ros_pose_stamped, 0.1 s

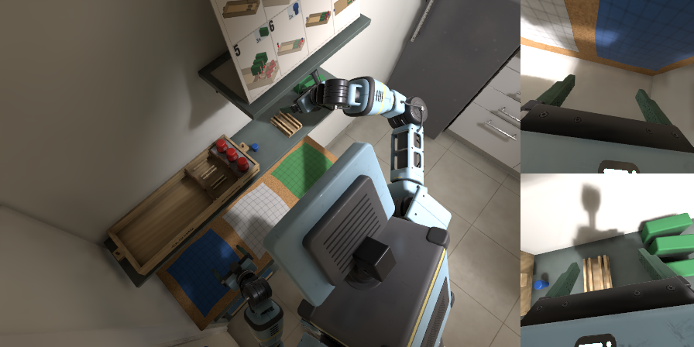R 552 -409 1167, 69 -15 -71, -21 -98 0, 106. L 501 140 856, 80 -17 -57, 20 98 -1, 110. Base. Camera 253 212 1978, 27 -35 -90, -84 -54 -4
right_pose: {position: {x: 0.5520, y: -0.4089, z: 1.1674}, orientation: {x: 0.920, y: -0.098, z: 0.379, w: 0.038}}
right_gripper: {position: 0.1057}
left_pose: {position: {x: 0.5013, y: 0.1397, z: 0.8560}, orientation: {x: 0.089, y: 0.882, z: -0.050, w: 0.460}}
left_gripper: {position: 0.1100}
base: {forward: 0.0000, left: 0.0000, turn_left: 0.000}

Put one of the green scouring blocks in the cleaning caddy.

right_pose: {position: {x: 0.5567, y: -0.4596, z: 1.1654}, orientation: {x: 0.919, y: -0.099, z: 0.379, w: 0.039}}
left_pose: {position: {x: 0.5011, y: 0.1400, z: 0.8561}, orientation: {x: 0.088, y: 0.882, z: -0.050, w: 0.460}}
base: {forward: -0.0001, left: -0.0001, turn_left: 0.000}
